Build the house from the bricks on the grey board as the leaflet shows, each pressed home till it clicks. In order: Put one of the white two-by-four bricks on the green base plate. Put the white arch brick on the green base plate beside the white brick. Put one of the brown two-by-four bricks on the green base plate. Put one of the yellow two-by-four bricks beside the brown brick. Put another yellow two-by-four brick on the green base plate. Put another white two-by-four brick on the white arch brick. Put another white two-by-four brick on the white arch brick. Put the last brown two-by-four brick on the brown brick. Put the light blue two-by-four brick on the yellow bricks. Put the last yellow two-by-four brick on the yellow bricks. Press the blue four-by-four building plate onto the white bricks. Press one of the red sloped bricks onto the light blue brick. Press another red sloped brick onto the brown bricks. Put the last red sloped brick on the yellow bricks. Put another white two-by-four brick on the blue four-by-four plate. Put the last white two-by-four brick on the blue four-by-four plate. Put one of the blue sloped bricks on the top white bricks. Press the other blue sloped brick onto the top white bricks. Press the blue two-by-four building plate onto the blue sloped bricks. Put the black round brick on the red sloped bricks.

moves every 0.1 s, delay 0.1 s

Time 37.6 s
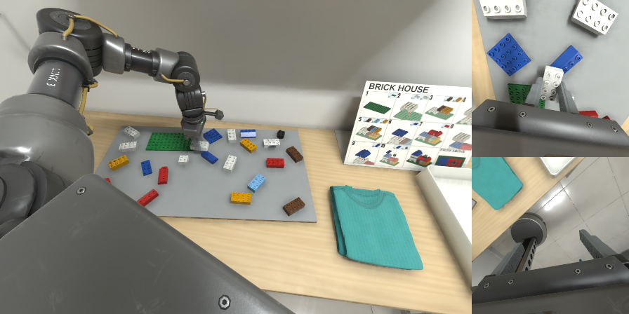C551 R619577235500600500585500447110e633506175 L457645386501600500486500401030e410545361 E532551

L445501521500497501500e466508486
L446500521500496501500e468511486
L449500520500496500500e474508487
L454501518500496500500e482501491
L463502515501496500500e489500493
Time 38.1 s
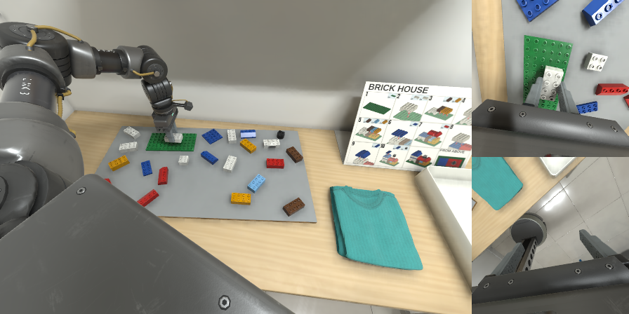C551 R619577235500600500585500447110e633506175 L431645396501600499492499400030e396548354 E532551

L470504512501496501500e492501496
L481507508500497501500e498505499
L490507505500497500500
L496506502
L498504500
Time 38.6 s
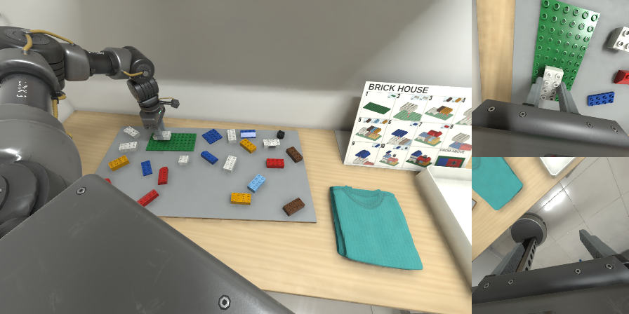C551 R619577235500600500585500447110e633506175 L421648400500600500498500400030e395549353 E532551

L500502500
hold
hold
hold
hold
L502500504
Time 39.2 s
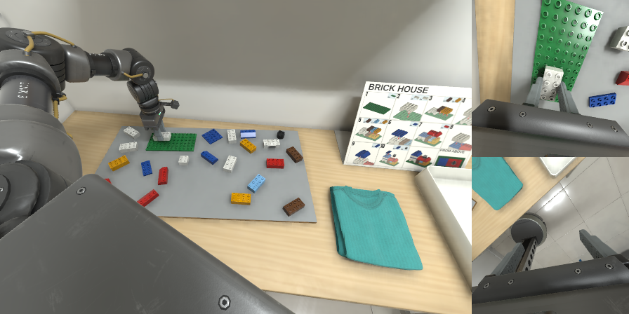C551 R619577235500600500585500447110e633506175 L421649400500600500498500400030e395549353 E532551

L504500507500499500500
L504502507
L502504503
L500505500
L500506499
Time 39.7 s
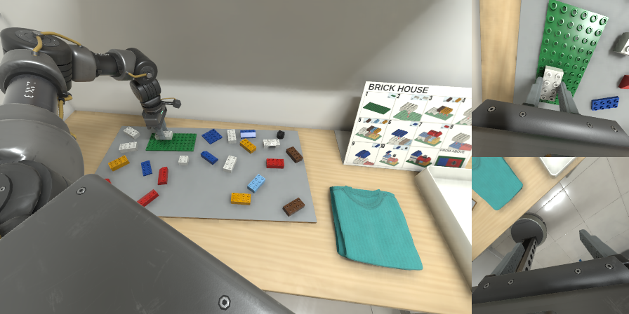C551 R619577235500600500585500447110e633506175 L422650402500600500499500400030e397550355 E532551

L500511500
L500515500
L500516500
L500512500
L500507500
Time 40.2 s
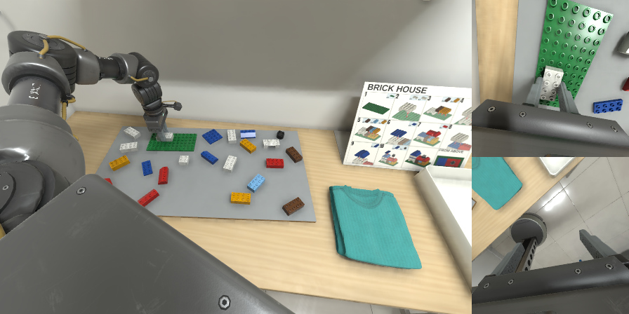C551 R619578235500600500585500447110e632506176 L422652404500600501499501400030e398552357 E532551

L500502500
L500501500
hold
hold
L500501500500500500512
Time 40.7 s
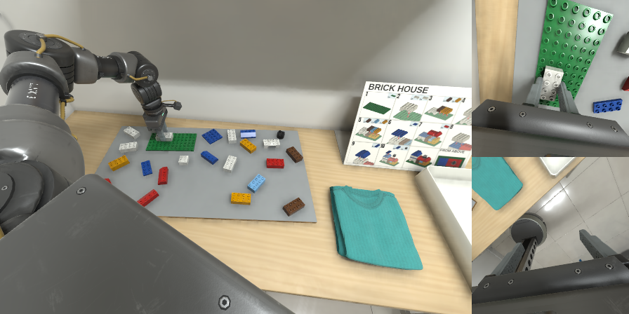C551 R619577235500600500585500447110e633506175 L422651402500600500499500400030e398551355 E532551

hold
hold
hold
L500498499
L501490499500501500500
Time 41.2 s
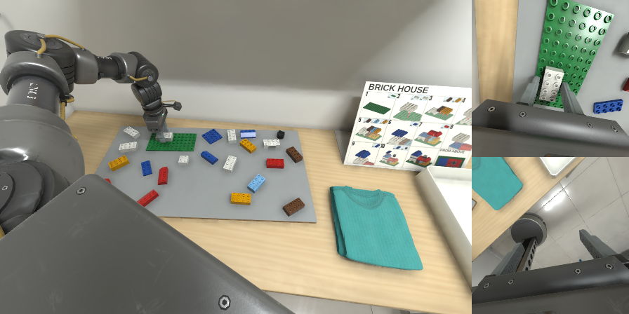C551 R619577235500600500585500447110e633506175 L422652402500600500499500400042e398551355 E532551

L503480500500502500500
L513471499500505500500
L525468498500507500508
L538466497500508500500
L544466496500508500500
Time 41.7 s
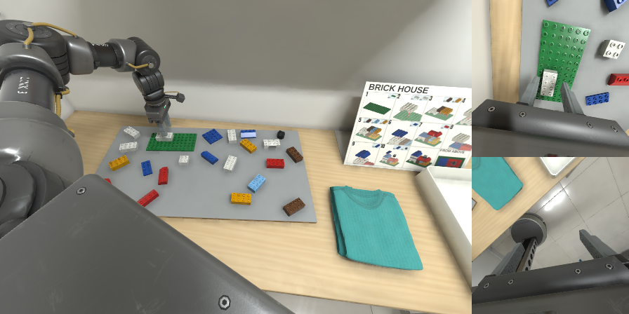C551 R619577235500600500585500447110e633506175 L431638402500600500490500400049e399545356 E532551

L547466496499508500500
L547467496499508500500
L546467496500508501500e530478510
L546467496500508500500e531473508
L547467496500508500500e535470507
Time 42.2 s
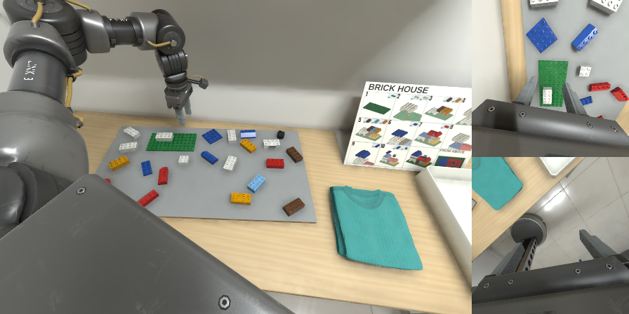C551 R619577235500600500585500447110e633506175 L455622400500600500476500403050e412535360 E532551

L545469495500508500500
L542472496500508500500
L535479497500506500500e531480502
L525490498500504500500e524485501
L515499499
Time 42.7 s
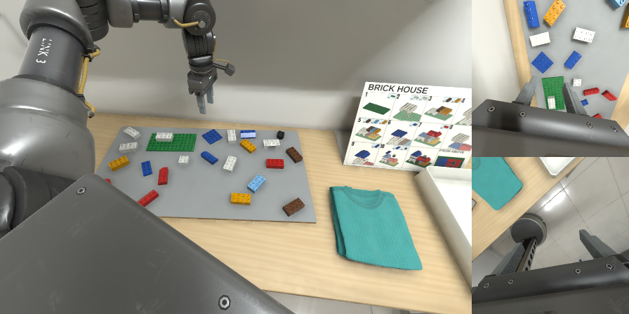C551 R619578235500600500585500447110e633506175 L474610398500600501465500406050e427524362 E532551

L505503499
L501502500
hold
hold
hold
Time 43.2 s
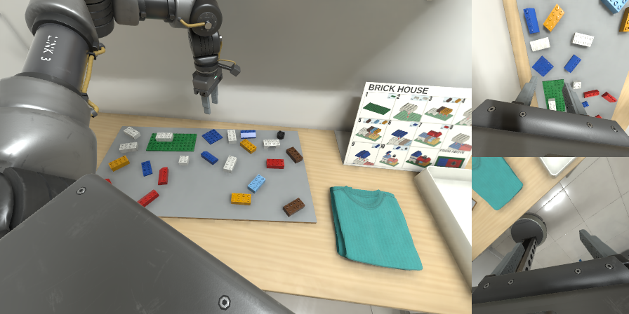C551 R619577235500600500585500447110e633506175 L475611398500600500465500406050e428525362 E532551

R500502500 L500502500
R500507500e500507500 L500507500e501507500
R500515500e500515500 L500515500e501515500
R500522500e500522500 L500522500e501521500
R500527500e502525501 L500527500e501525501
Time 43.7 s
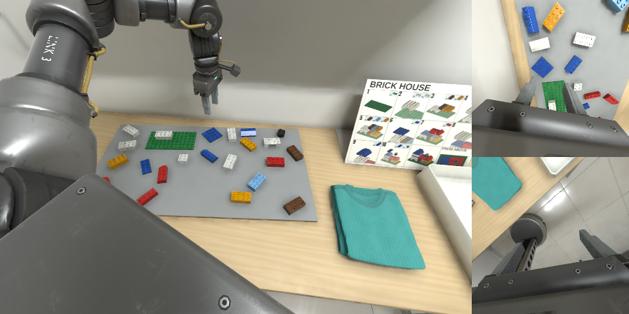C551 R619578235500600500585500447110e633506175 L475612398500600500465500406050e428525362 E532551

R500526500e502525501 L500526500e501524501
R500523500e501523500 L500523500e501523500
R500521500e500522500 L500522500e501522500
R500521500e499521500 L499521500e500522500
R500523500e500523500 L499523500e500523500
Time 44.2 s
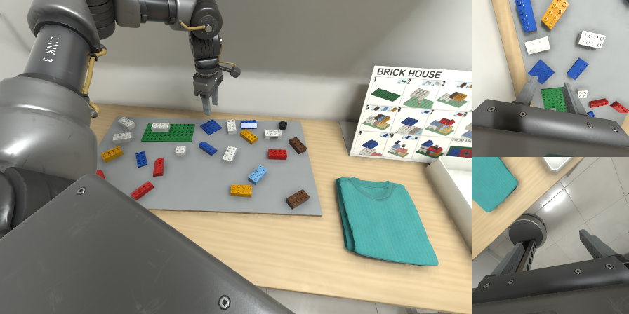C551 R619579235500600500585500447110e634507175 L475613398500600501465500406050e429525363 E532551

R500523500e500523500 L500523500e500523500
R500522500e500523500 L500522499e500523500
R500519500e498521499 L500519499e500521500
R500513500e497516499 L500513500e500516499
hold
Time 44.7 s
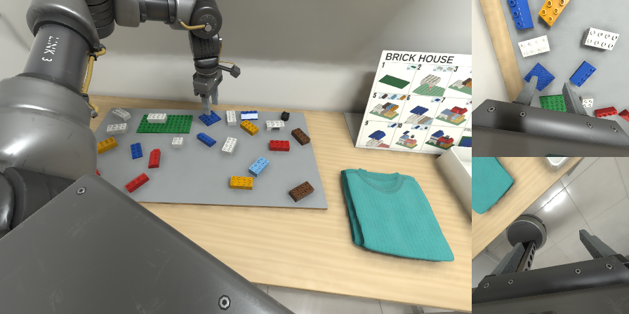C551 R619578235500600500585500447110e633506175 L475611398500600500465500406050e428525362 E532551

hold
hold
hold
hold
hold
R499500499 B496500500
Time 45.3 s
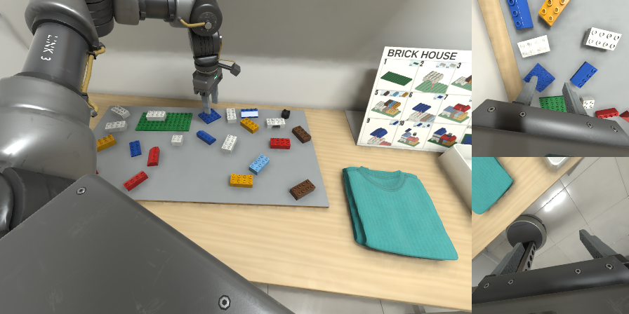C551 R619577235500600500585500447110e633506175 L475611398500600500465500406050e428524362 E532551

B487500500
B475500500
B464500500
B455500501
B446500501
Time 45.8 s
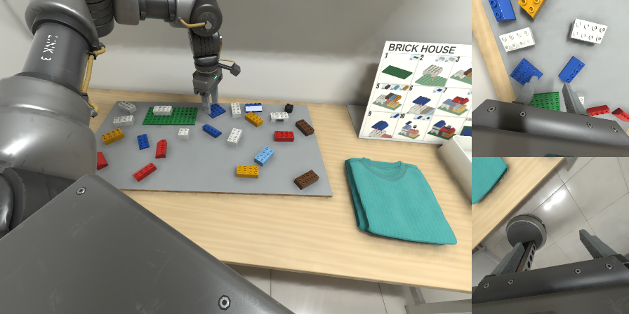C551 R619577235500600500585500447110e633506174 L475611398500600500465500406050e428524362 E532551

B440500501
B436500500
B435500500
B435500499
B438500499
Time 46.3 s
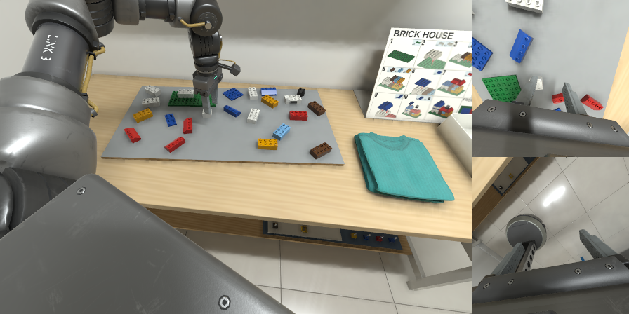C551 R619577235500600500585500447110e633506175 L475611398500600501465501406050e429524362 E532551

B443500499
B451500500
B459500500
B470500500
B481500500
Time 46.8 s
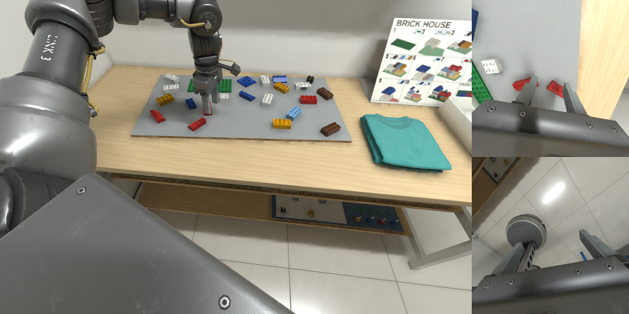C551 R619577235500600500585500447110e633506175 L475611398500600501465501406050e429524363 E532551

B492500500
B499500506
B501500519
R500500502 L499501501 B500500534
B500500547
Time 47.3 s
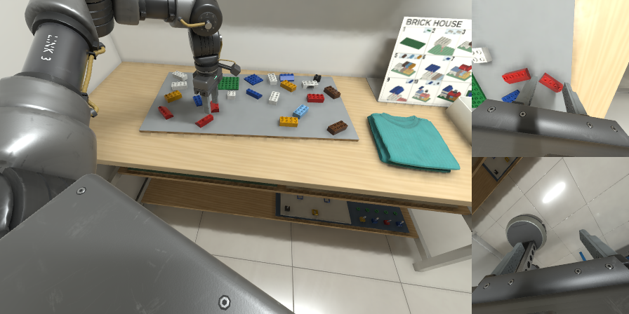C551 R619578235500600500585500447110e632506175 L475611398499600500465500406050e428524362 E532551

L496499499 B500500556
R499500501 L498500500 B500500565
B500500570
R501500501 L500500500 B500500573
B500500572
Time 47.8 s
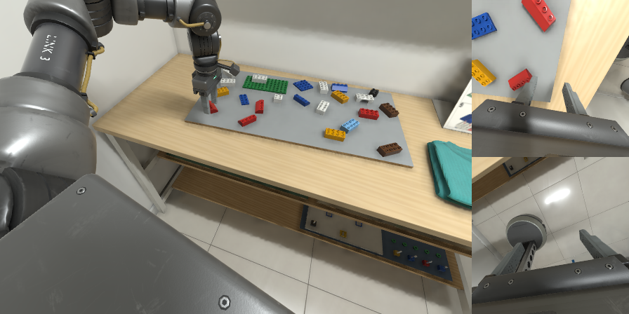C551 R619577235500600500585500447110e633506175 L474611398500600500465500406050e428524362 E532551

B500500569
B500500564
B500500554
R500500499 B500500544
B500500532
